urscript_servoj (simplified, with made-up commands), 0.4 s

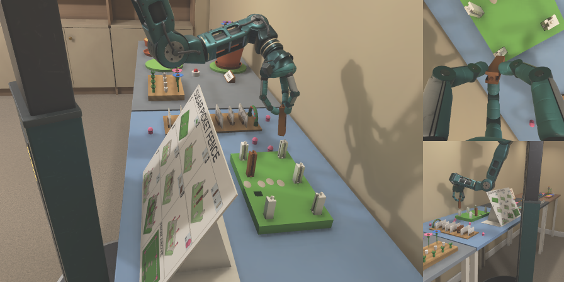R joints 8 13 92 -61 -91 -106, 451 -201 178, 0 -37 -93, 1 93 -37, 17, tips 0 -18 151, 15 9 151, -14 8 151. Torso joints 822. Base. Camera -196 -771 559, 50 70 -51, 83 -56 5
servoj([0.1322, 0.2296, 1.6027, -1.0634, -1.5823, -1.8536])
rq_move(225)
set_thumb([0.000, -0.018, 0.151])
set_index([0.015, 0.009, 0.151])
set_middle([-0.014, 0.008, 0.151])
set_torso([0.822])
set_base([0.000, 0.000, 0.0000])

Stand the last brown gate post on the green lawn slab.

servoj([0.3486, 0.2526, 1.5527, -1.1201, -1.8034, -1.7167])
rq_move(251)
set_thumb([0.000, -0.010, 0.148])
set_index([0.003, 0.002, 0.144])
set_middle([-0.004, 0.002, 0.145])
set_base([0.000, 0.000, -0.0003])
